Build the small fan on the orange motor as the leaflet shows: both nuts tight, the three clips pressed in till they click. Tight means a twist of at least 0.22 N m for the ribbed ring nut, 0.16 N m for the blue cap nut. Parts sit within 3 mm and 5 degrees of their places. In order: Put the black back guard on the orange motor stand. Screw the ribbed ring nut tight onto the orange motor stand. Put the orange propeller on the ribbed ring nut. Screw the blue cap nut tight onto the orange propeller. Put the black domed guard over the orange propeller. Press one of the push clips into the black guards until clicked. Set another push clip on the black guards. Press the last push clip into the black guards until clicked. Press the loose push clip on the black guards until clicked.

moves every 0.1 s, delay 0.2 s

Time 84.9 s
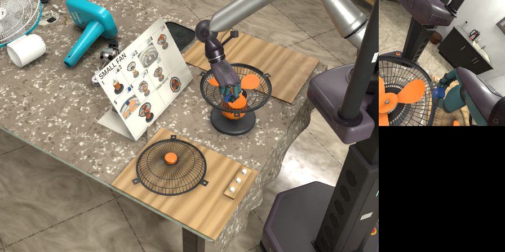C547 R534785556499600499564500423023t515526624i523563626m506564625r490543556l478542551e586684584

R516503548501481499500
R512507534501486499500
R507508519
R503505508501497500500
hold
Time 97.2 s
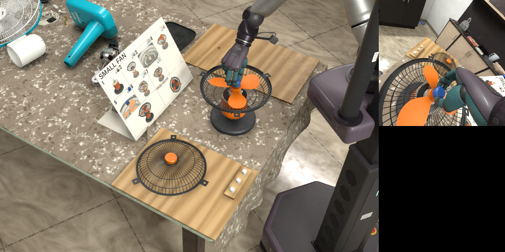C547 R542793580500600500442500419023t515526624i524564625m505565625r490541558l479540553e611674597

R502499498501563500500e524511525
R502499498500563499500t504525492i498491497r500501499l500501499
R501499498500563500500
R501499497501564501500e471516502
R500499497501564500500
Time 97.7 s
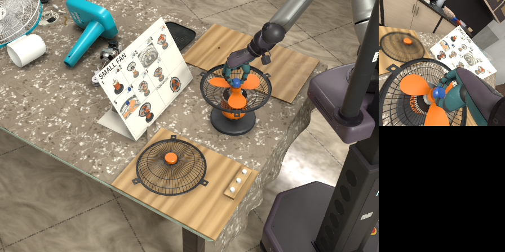C547 R542793580501600499400501505023t514526625i524564625m507565625r490542557l478541552e622674603

R500499497501564500500
R500499498501564500500e449515481
R500499498501564499500
R500499498501564499500
R500499498500564499500
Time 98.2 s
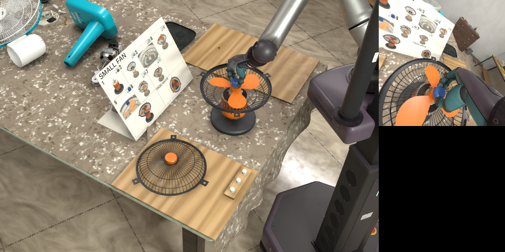C547 R542793580499600499460500591023t514527624i523564625m507565625r490542556l478542551e605680600

R500499498500564499500
R500499499500565500500
R500499499500565500500
R500499499500564500500e486525505
R500499499499564500500
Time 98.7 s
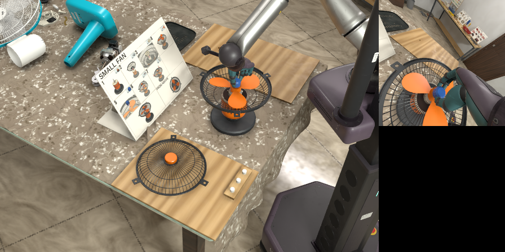C547 R542794580500600500547500588023t515527624i524564625m507566625r490542556l478542551e589690595

R501499499499564500500
R501499499500565500500e506520519
R501499499500565500500
R501499500499564500500
R501499500499556501500
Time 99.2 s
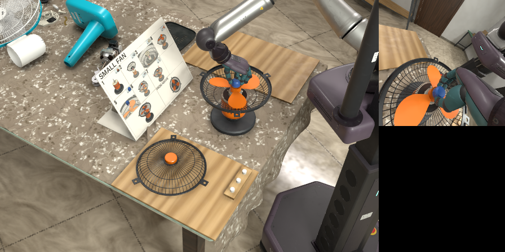C547 R542794580500600501600500507023t515527624i524565625m507566625r490542556l478542551e587699600

R501499500500544501500e525509526
R501499499500527501500
R501499500500513501500t505524492i499488496r500501499
hold
hold
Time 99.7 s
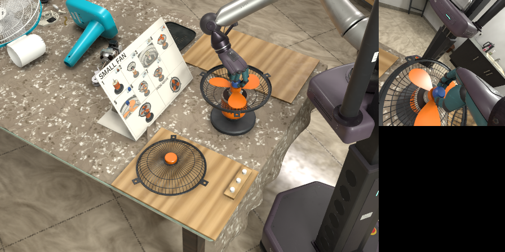C547 R542794580501600500574500433023t515527624i524565625m507566625r490542556l478542551e596703610

hold
R502498500500499501500t503519494i498491498m499492497
R502499500500497501500t501508498i499497499m500497499
R501499500500492500500t500499500i500501500m500501500
R501499500500486500500t500497500i500503500m501503500
R501499500500474501500t500496500i500505500m500505500
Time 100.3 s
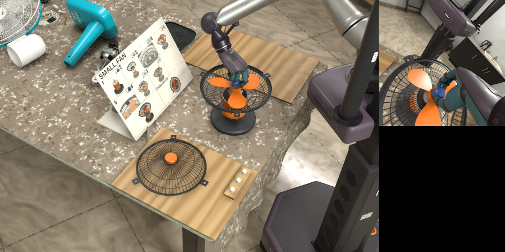C547 R542794580500600500574500433024t515526624i525565625m506566625r490543555l478542551e597703611

R500499499500463501500t500494500i500508500m500507500r500499502l500499501
R500499499501451501500t500496500m500505500r500498506l501498505
R500499499501443500500i499503500r500499504l500498503
R500499499501439500500r500499506l501498505
R500499499501437500500r500499505l500499504
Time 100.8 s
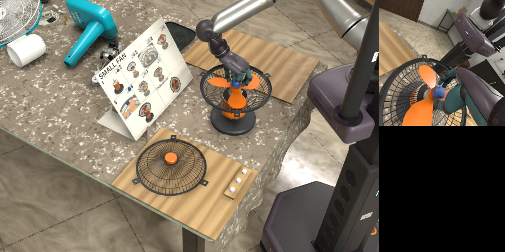C547 R542794580499600500598501478038t515520624i525573625m507573625r490541559l478540554e591704606

R500499499501437500500r500499505
R500499499501437500500t500501500r500500502l500500502
R500499499501437500500r500500501e508483497
R501499498500437500500l501500501
R501499498500437500500
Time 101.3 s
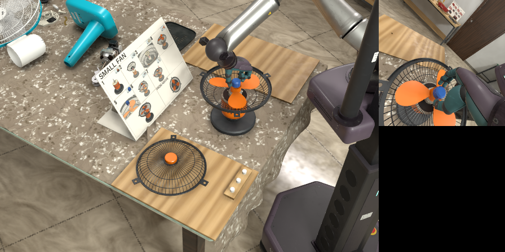C547 R542794580500600500573500569038t515520624i524573625m507574625r490540565l478539559e587698599

R501499498500437500500
R501499498501437501500
R502499498501437501500e538481516
R502499498500437501500
R503499499500438500500
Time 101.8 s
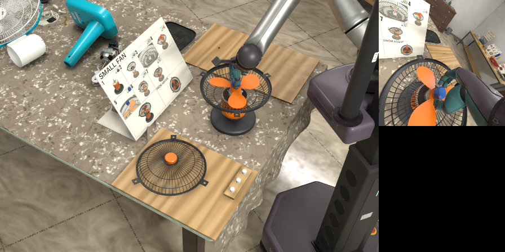C547 R541794580500600500483500598038t515521624i524573625m507574625r490540566l479539559e597689601

R503499499500438500500e552488520
R503499499500438500500
R502499499499439501500
R502499500499441501500
R502499500499444501500
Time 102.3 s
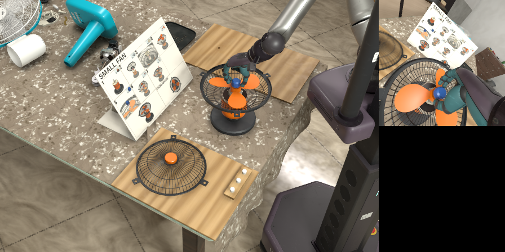C547 R542794579501600501409501541038t515521624i524573625m507574625r490540566l479539559e618682609

R500498500499446501500
R499496501499446501500e470475459
R500496501499443501500e469492474
R503498503499440499500
R503499503499438499500t499500500
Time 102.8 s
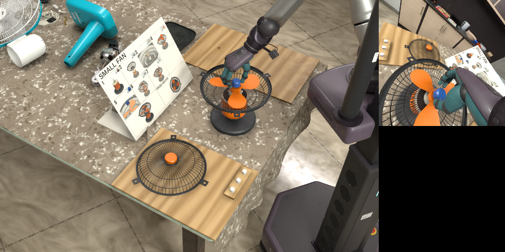C547 R541794579499600501411500455038t516520624i524573625m507574625r490540566l479539559e617670597

R502499503500438499500
R502500502500438499500
R501499501500438499500e463527498
R500499501500437499500
R499499501500437499500
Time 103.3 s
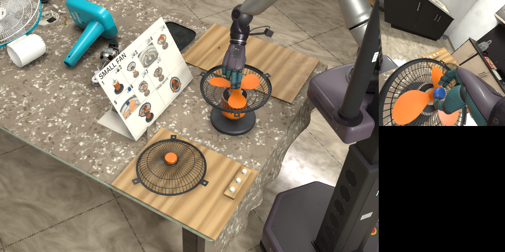C547 R543793579499600500487500401038t515520625i524573625m507574625r490540566l479539559e605677597

R499499501501437499500
R499499500501438500500
R499499499501438500500e471511476
R499500499500442499500
R498499499500451499500
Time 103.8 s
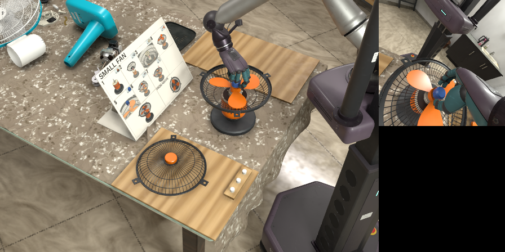C547 R543793580499600500575501434038t515520625i524573625m507574625r490540566l479539559e590687593

R499499499500465500500e490503490
R500499498501481500500
hold
hold
hold
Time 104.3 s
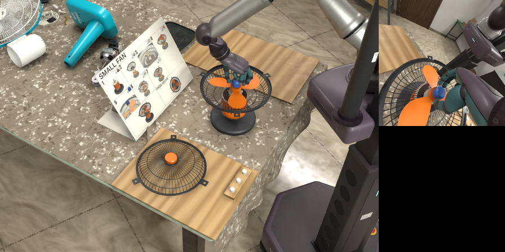C547 R542793580500600500599500487038t515520625i524573625m507574625r490540566l479539559e583688586

hold
Rt500505500i500495500m499495500
R501499500500501500500
R501499500500503500500t500505500i500495500m500495500
R501499500500506500500t500505500i500495500m500495500
R502500499500513500500i500495500m500495500
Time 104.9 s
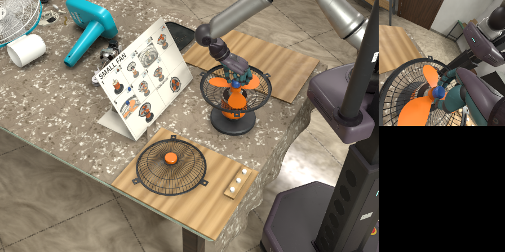C547 R542793580500600500599500488031t515524625i524569625m506570625r490540566l479539559e583688586

R502500499500523501500t500501500i500499500m500499500
R502500499500539501500t501509497i499496498m500496498r500500499l500500499
R502499500500552501500t503518494i499492497m500493496r500500497l500500497
R502499500499561500500t504524493i498489497m500491496
R503498499499564500500t504522493r500500497l501500497
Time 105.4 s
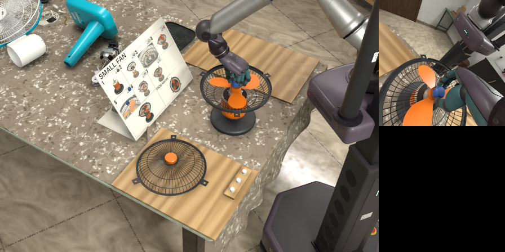C547 R542794580500600501592501461026t514526625i524566626m506566625r490540566l479539559e585688589

R503498499499565500500t504522493i498489497m499491497r500500497l501501498
R503498498499565500500l501501498
R503498498499566500500r500500497l500500498e536475506
R502498498499566501500
R502498497500565501500t505523493m500492497r499500497l500500498
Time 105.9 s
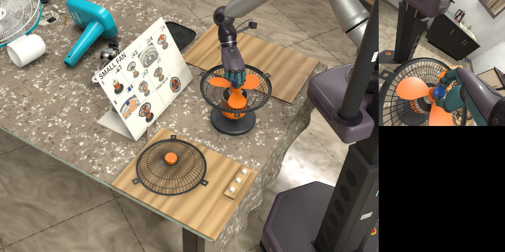C547 R542794580500600501520500402023t514527624i523565625m506565625r491540561l479540555e598683598

R502498497500565501500
R501498497499565501500
R501498497499565501500m500493497r500501499l500501499
R501499497500563500500
R502499496500561499500
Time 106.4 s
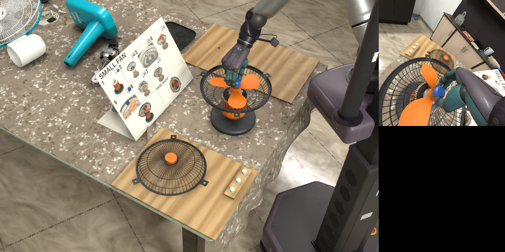C547 R542794580500600500427500432023t514527624i523565625m506564625r490540558l479540552e613672597

R501499497500561500500r500501499l500501499e513523530
R501498497500562500500
R500498497500564501500e472519506
R499498497501565501500r500502499
R499498497501565501500e450516486
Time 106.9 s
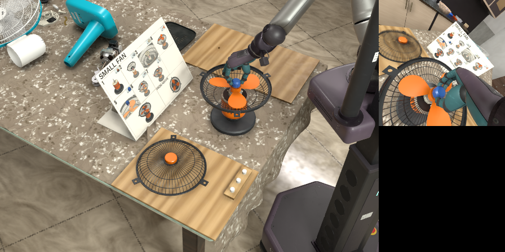C547 R542794580501600500401501512023t513527624i523565625m506564625r490541557l478541551e621677605

R499498498501564500500
R499498498501564500500
R499498498501565499500t507523492
R499498499501565499500
R499498499501565500500e467525490
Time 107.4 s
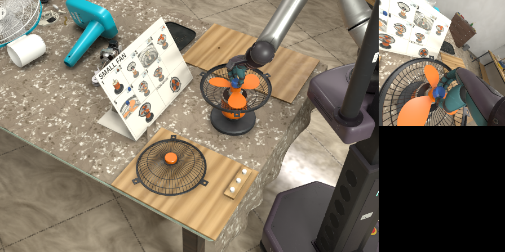C547 R542794580499600499466501594023t513527624i523565625m506565625r490543556l478542551e602684601

R500498500501565500500
R500499500500565500500
R500499500500565500500
R500498501500565500500
R501498501500565500500
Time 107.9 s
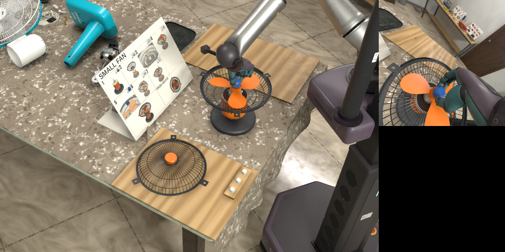C547 R542794580500600500562500578023t514528624i523566625m506565625r490543556l478542551e588694597

R501498501500565500500
R502498501500565500500e513518524
R502498501500564500500
R503498501499557500500
R503498500499547500500e523504522
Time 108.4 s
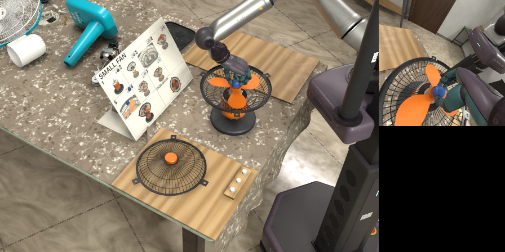C547 R542794580500600501599500489023t515528624i523566625m506565625r490543556l478542551e588702602

R503498500500530500500
R503498500500515500500
hold
hold
R503498500500499501500t505519495i499490497m500493498
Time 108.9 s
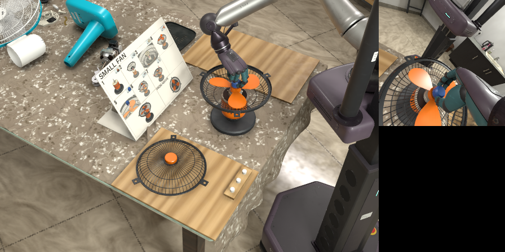C547 R542794580500600500574500433023t515528624i523566625m506565625r490543556l478542551e596704610

R503498500500497501500t502508498i499496499m500497499
R503498500500492500500t500499500i500501500m500501500
R502498500500486500500t500498500i500503500m500503500
R501499500500475500500t500496500i500505500m500505500
R500499499500463501500t501495500i500506500m500507500r500498504l500499503
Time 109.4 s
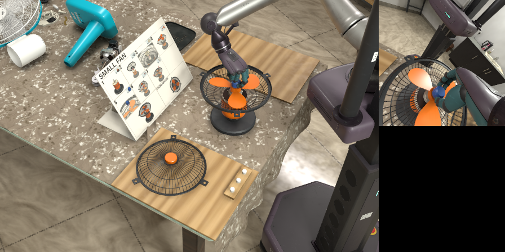C547 R542794580500600500575500434025t515526624i523566625m506565625r490543556l478542551e596704610

R500499499501451500500m501507500
R500499499501443500500m501504500r500498507l501498506
R500499499501439500500m500501500
R500499499500437500500m500499500r500499504l500500503
R501499499501437500500l500500502
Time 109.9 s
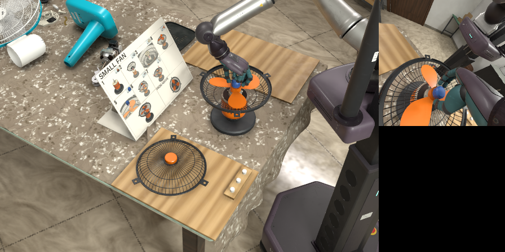C547 R542794580500600500599500488038t515520624i523573625m506574625r490541560l478540554e589704604

R501499499501437500500r500500502l500500502e502486493
R501499499501437500500
R500499499501437500500r500500502
R500499498500437500500
R501499498500437500500
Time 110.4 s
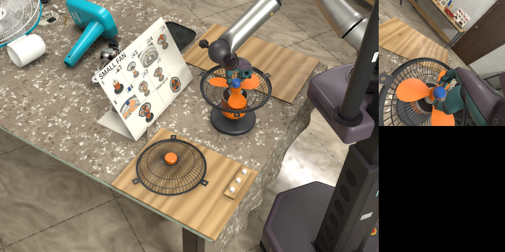C547 R542794580500600500565500576038t515520624i523573625m506573625r490540565l478539559e588697600

R502499498500438500500
R502499498500438501500e538481516
R502499498500438501500
R503499499500437501500
R503499499500437501500e553488520
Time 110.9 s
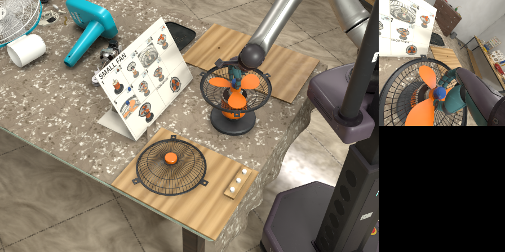C547 R541794580501600500473500596038t515520624i523573625m506573625r490540566l478539559e600688603

R503499499500437500500
R503499499499439500500
R502499500499441500500
R502499500499444501500
R500498501499446502500
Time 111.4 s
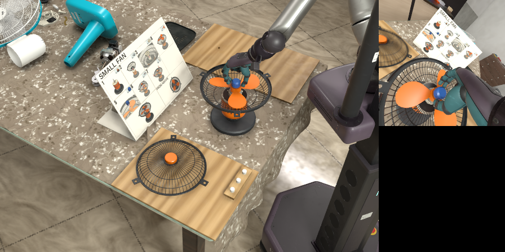C547 R542794579501600501405501531038t515520624i523573625m506573625r490540566l478539559e621681609

R500497501498446502500e472478463
R500496501499443501500
R503498502499440499500
R503499503500439499500
R502500503500438499500t500501500
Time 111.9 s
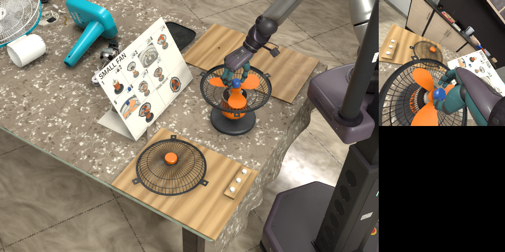C547 R542794579499600501415499447038t515520624i523573625m506573625r490540566l478539559e615671596

R501499502500438499500e465526502
R501499502500437499500
R500499501500438499500
R500499501500438499500
R499499500501438499500e464521483
